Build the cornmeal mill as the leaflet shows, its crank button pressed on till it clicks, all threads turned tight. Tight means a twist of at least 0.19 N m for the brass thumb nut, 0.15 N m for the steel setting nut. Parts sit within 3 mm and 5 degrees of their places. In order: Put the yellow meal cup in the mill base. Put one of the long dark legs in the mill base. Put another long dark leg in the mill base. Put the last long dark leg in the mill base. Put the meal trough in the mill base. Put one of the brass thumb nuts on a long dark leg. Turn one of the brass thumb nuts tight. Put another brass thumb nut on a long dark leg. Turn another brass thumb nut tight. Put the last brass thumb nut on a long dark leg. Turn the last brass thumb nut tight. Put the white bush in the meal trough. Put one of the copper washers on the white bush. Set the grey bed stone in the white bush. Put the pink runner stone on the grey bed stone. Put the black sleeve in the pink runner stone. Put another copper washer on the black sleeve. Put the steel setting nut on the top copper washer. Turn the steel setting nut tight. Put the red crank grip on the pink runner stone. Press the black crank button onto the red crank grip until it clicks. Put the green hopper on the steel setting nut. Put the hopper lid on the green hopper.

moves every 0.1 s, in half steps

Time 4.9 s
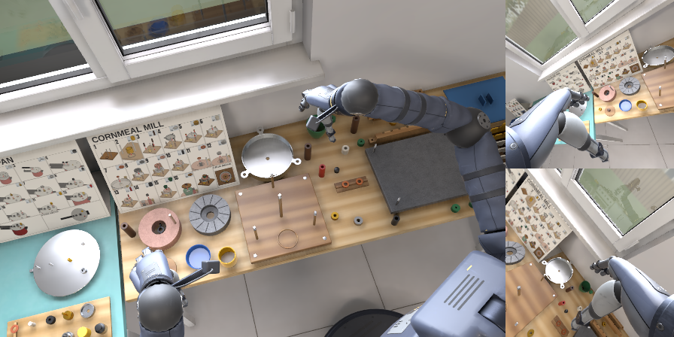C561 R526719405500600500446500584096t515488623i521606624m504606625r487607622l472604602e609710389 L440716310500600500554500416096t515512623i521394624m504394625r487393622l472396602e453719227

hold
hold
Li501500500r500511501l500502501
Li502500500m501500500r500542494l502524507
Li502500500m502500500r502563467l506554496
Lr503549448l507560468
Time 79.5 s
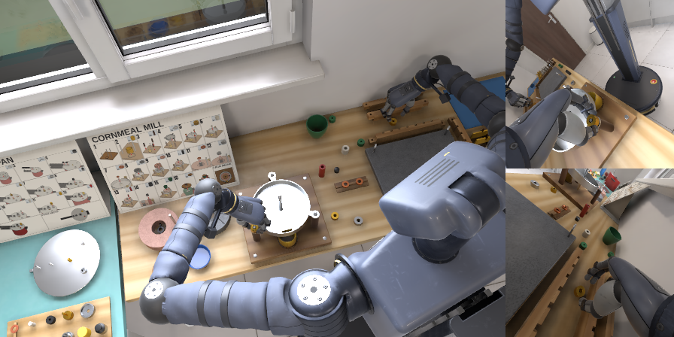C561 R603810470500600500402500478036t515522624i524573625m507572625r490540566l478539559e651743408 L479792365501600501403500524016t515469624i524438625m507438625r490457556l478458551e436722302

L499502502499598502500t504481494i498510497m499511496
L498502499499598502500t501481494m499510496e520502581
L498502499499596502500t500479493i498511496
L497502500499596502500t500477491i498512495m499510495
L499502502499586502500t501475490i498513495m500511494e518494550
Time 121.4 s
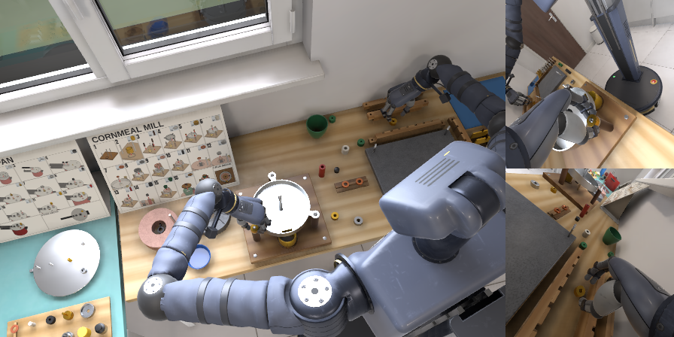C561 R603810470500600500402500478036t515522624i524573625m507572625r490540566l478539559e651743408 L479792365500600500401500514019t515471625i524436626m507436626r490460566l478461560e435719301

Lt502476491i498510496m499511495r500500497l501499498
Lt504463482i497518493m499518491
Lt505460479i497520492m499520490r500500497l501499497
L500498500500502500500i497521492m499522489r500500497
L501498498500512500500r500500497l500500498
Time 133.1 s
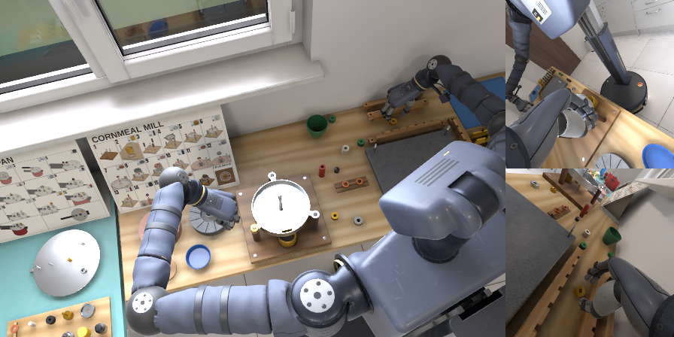C561 R603810470500600500402500478036t515522624i524573625m507572625r490540566l478539559e651743408 L460769360500600500402500519000t515455623i524448625m504451624r490459565l478460558e433710291

L485498494501466498500t502481491i497510496m501509495r500500497l501499497
L485498494500464500500t501495498i497505498m502500500r500500497
L485498494500464500500t498507502i498499500m500494504r500500497l500500498
L485498494500464500500t498508502i500500501m500492505r500500497l500500498
L485500494500464500500i500501500l500500498
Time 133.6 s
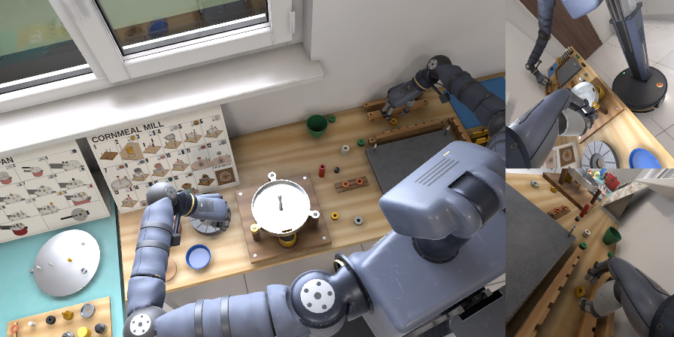C561 R603810470500600500402500478036t515522624i524573625m507572625r490540566l478539559e651743408 L456769358500600500401500485000t516448620i525446626m505459620r491460560l479460554e434708281

L485500494500464500500i500501500m500492505r499499499
L486500495500464500500t498507501l500500501
L486502495500464500500t497507501m499492505r500499501
L486502495502464501500
L486502495502466501500
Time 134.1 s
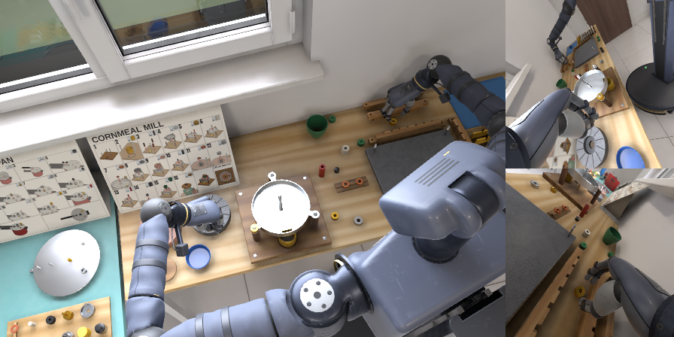C561 R603810470500600500402500478036t515522624i524573625m507572625r490540566l478539559e651743408 L452769357500600500412500452000t516450619i525447626m505460620r490458560l479460554e436708271

L491502496500472500500i500500501m499491506
L494502498500480500500t497507502
L497500498500490500500
hold
L500500500i501500500
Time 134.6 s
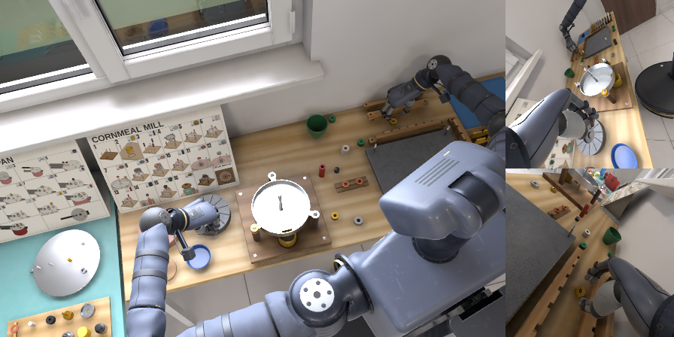C561 R603810470500600500402500478036t515522624i524573625m507572625r490540566l478539559e651743408 L451769356500600500421500439000t516450619i526446627m505459621r490458560l479460554e437707267

hold
R500502500
R500508500 Lt496506501
R500518500 Li499500500m499493504
R500530500
R498536499
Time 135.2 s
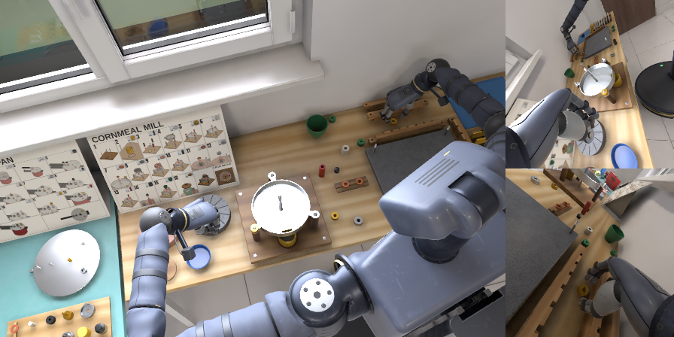C561 R603815470500600500402500478036t515522624i524573625m507572625r490540566l478539559e649745408 L451770356500600500421500439000t516452619i526446627m504455623r490458560l479460554e437707267

R498528499
R500516500
R500506500
R500502500 Li500501500
Li499501500
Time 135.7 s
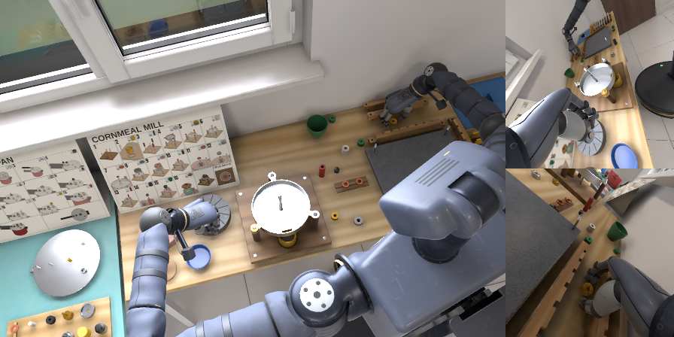C561 R603819470500600500402500478036t515522624i524573625m507572625r490540566l478539559e647746408 L451770356500600500421500439000t516453619i526446627m504454624r490458560l479460554e437707267

Rt500505500i500492500m500495500
Ri500490500
Rt500505500i500495500m500494500 Li500501499
Rt500504500i500496500m500494500
Rt500503500 Li500501499m500498501
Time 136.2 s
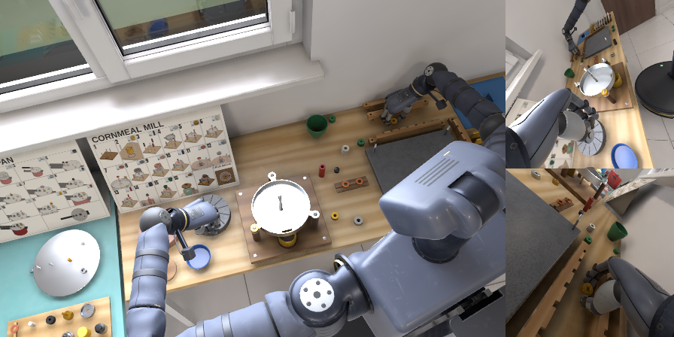C561 R603819470500600500402500478021t515528624i524564626m507564626r490540566l478539559e647746408 L451770356500600500421500439000t516453619i526447626m504454624r490458560l479460554e437707267

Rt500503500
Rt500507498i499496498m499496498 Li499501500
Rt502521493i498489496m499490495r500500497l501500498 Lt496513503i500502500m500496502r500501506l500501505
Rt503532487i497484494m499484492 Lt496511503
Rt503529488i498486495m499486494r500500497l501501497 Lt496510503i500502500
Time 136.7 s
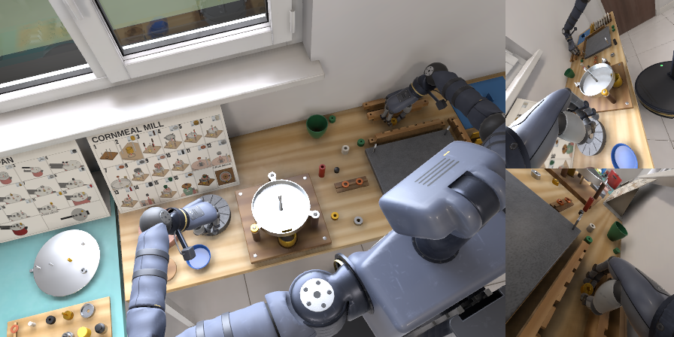C561 R603819470500600500402500478016t516531624i524562625m506562624r490540563l479539557e647746408 L451770356500600500421500439000t512463622i526449626m504450626r490459566l478461559e437707267

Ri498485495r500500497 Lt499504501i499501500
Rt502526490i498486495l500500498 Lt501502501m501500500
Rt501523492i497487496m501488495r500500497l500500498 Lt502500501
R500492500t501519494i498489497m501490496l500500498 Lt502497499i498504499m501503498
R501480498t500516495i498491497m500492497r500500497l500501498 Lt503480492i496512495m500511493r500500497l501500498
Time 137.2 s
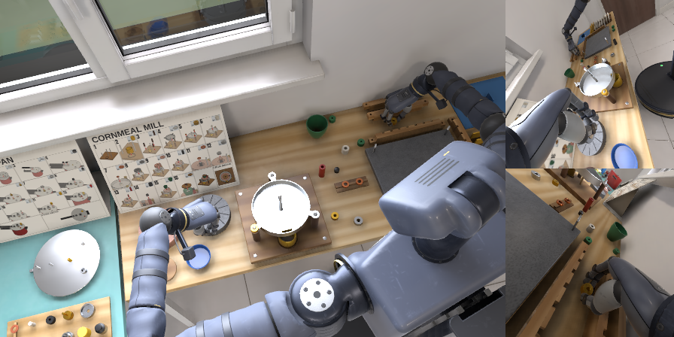C561 R603818470500600500402500478016t516530624i524562625m506562625r491540559l479540554e647746408 L451770356500600500421500439000t514463622i524452625m505452625r490459566l478461559e437707267

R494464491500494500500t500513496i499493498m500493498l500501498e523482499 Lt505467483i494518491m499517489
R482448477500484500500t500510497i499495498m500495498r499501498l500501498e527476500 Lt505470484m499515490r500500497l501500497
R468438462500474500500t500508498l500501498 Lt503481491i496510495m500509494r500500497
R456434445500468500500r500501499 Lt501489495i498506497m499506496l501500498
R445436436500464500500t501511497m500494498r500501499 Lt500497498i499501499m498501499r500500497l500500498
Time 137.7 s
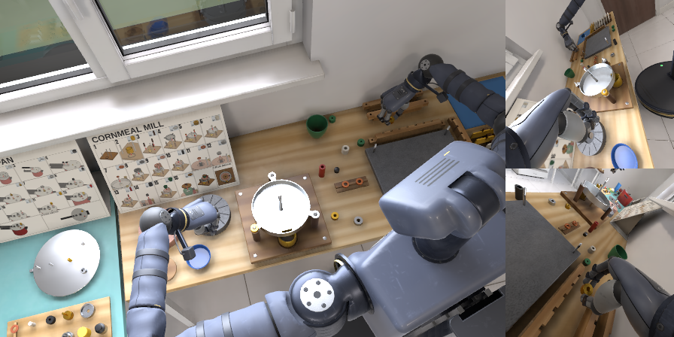C561 R595802460500600501409500458017t515529624i524561625m506562625r490541557l478542551e654741408 L451770356500600500421500439000t515456620i525454624m504454623r491459561l479461555e437707267

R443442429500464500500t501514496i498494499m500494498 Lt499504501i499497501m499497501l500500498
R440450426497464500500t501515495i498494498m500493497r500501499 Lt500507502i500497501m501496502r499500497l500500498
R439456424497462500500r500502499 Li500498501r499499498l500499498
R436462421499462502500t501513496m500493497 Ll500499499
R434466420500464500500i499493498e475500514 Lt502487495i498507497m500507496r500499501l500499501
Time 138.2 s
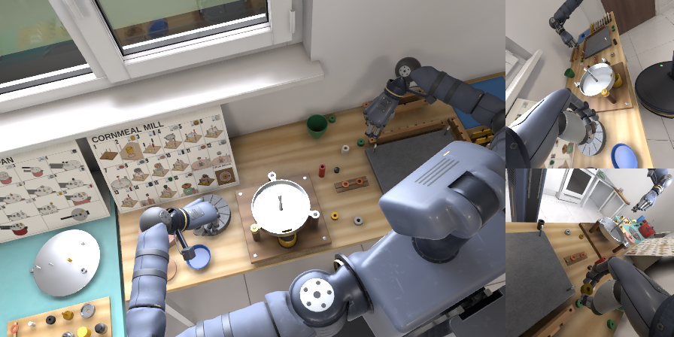C561 R578790440500600501429500430017t515530624i523562625m506562625r490543556l478542551e653740409 L451770356500600500421500439000t514462622i524450625m505450625r490459558l479459553e437707267

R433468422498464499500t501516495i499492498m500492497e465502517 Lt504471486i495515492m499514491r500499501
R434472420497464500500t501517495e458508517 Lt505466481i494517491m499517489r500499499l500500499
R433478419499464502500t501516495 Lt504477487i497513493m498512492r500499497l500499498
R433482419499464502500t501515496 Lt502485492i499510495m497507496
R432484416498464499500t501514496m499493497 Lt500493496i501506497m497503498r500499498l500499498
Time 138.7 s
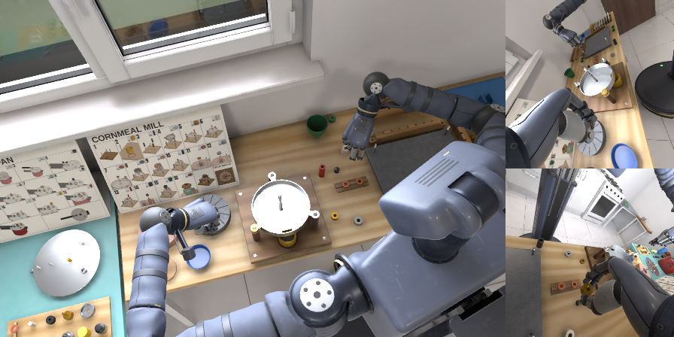C561 R560784418500600500457500410017t515530624i524561625m507562625r490543556l478542551e641743413 L451769356500600500421500439000t514455619i523451625m503454623r490458557l478458552e437707267

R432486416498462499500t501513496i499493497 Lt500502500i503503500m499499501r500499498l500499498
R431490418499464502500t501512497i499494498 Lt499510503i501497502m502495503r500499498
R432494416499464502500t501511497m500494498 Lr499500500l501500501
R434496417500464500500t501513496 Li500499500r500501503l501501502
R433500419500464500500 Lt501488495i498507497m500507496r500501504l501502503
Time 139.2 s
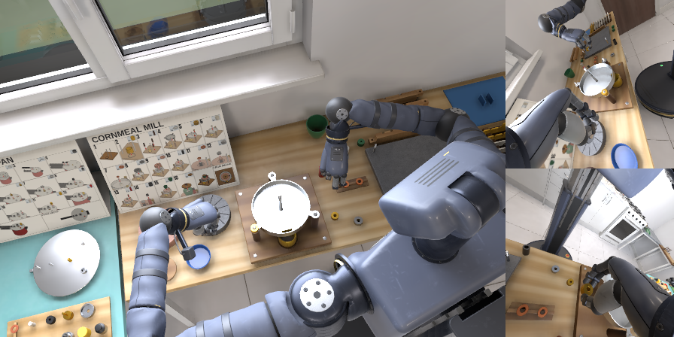C561 R541782395500600500491500400017t515530624i524562625m506562625r490543556l478542551e618747415 L451769356500600500421500439000t514463622i524452625m505450625r490458557l478458552e437707267

R432506416500464500500e403506491 Lt504471487i495514493m499514491
R432510416500464500500m500493497e400504484 Lt506466481i495515491m499517488r499500500
R441512428499468502500e411498482 Lt504475487i497509495m498512492r500499497l500499498
R454514444499476502500e434488489 Lt503484492i499505497m497507496
R473510466499484502500e458484497 Lt502493496i502504498m497504498l500499498
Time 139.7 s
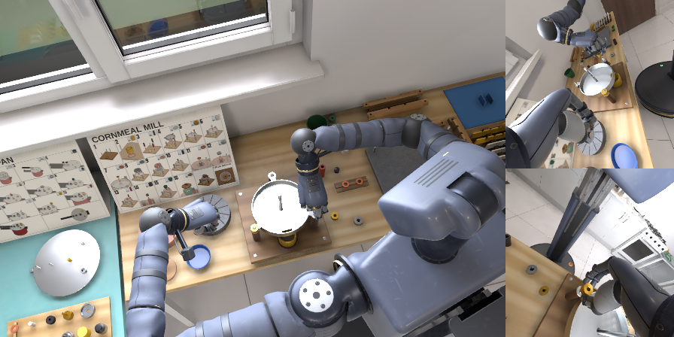C561 R525785376500600500520500402017t515530624i524562625m506562625r490543556l478542551e594747412 L450770356500600500421500439000t513456619i522452624m503452624r490457556l478458551e437707267

R491504486 Lt502502499i505501500m499500500r500499498l500499498
Lt501510502i502496502m502496502r500499498
Lr500500501l500500501
Lr500501503l501501503
R502502501 Lt502486496i497508497m500507496r500502504l501502504
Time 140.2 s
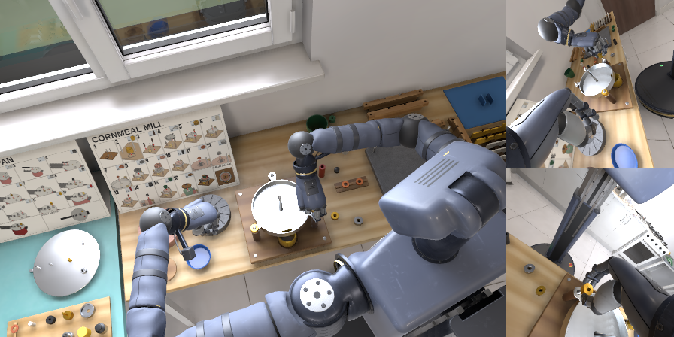C561 R525785375500600499521500402017t515530624i524562625m506562625r490543556l478542551e592746412 L451770356500600500421500439000t514464621i525449626m504449625r490457557l478458552e437707267

R502506501 Lt504470486i495516492m499515490l501501502
R503510500 Lt505467482i494517490m499517488r499500500l501500500
R503516500 Lt504478488i499514492m498511493r500499497l500499498
R500520500 Lt502485493i504510496m497507496
R500522500 Lt500494497i502505498m497502499l500499498
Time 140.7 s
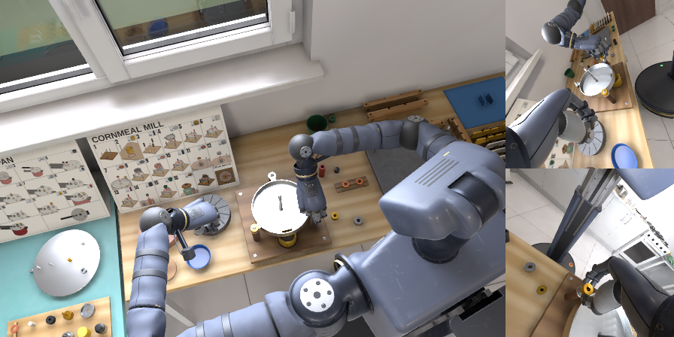C561 R525789375500600499521499402017t515530624i524562625m506562625r490543556l478542551e592747411 L451770356500600500421500439000t515454618i524451625m503455622r490458556l478458551e437707267

R500520500 Lt499503500i502501500m499499501r500499498l500499498
R500514500 Lt499511503i500497501m502494503r499499498
R500506500 Lr499500500l500500501
Li500498501r500501503l501501503
Ri498493497 Lt501488496i498507498m500506497r500501504l501502504
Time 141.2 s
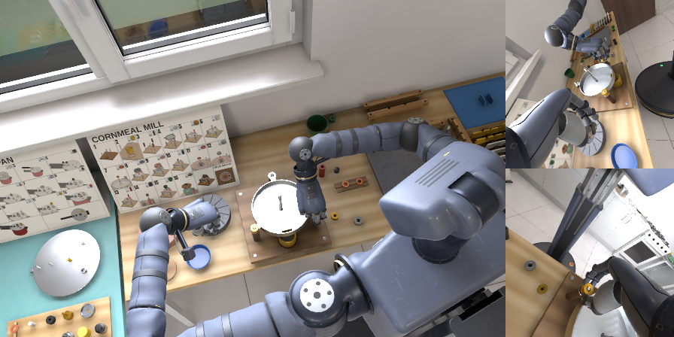C561 R525792375500600499521499402017t515530624i524562625m506562625r490543556l478542551e592748410 L451769356500600500421500439000t514464621i525448626m505449625r490458557l478458552e437707267

Lt504472487i495515493m499515491
R502502501t502514496i498492498 Lt505467482i494519490m499517489r500499500l501500500
R502502501503514500500t503525491i498487496m500488495r500499501 Lt503478489i496512494m498512493r500499497l500499498
R500502500501538498500t505538482i497480493m499481491 Lt501486493i498508496m498508495
R502502501500564500500t505538481i497480492 Lt500494497i500504498m498504498l500499498
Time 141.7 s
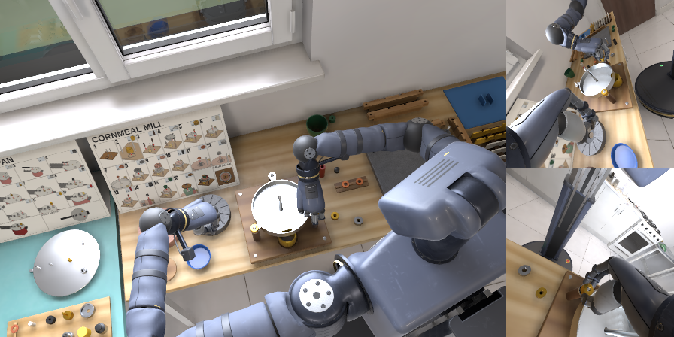C561 R525792375500600500502500400015t515531624i524560625m505561625r490542556l478542551e596750410 L451770356500600500421500439000t516456619i524452625m507453624r490457556l478458551e437707267

R502502501502588501500t506539481i496480492m500481491r499501500 Lt499502500i501500500m497499500r500499498l500499498
R500502500502600501500t505537482r499501499 Lt498509502i501496502m498496502r500499498
R500502500500604500500t505534485i496482493m500483492 Lr500500501l500500501
R502502501500604500500t505529488i497485494m497485493 Lr500501503l501501503
R502502501499604502500t505524491i497488496m497488495 Lt501488496i497508497m500507497r500502504l501502504
